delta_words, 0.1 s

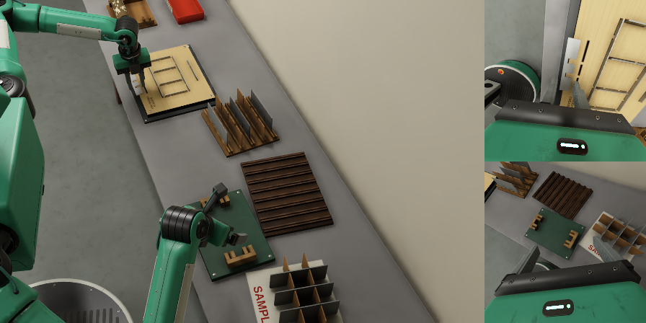R -38 1172 844, 34 77 54, 85 0 -53, 110. L -333 1349 1539, 2 100 1, 93 -2 37, 31. Base. Camera 1399, 1 75 67, 100 -1 0

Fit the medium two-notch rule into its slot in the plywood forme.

R near 1 tipaway 0 L left 9 up 7 away 2 tipaway 4 tipright 10 close 15 B500500500
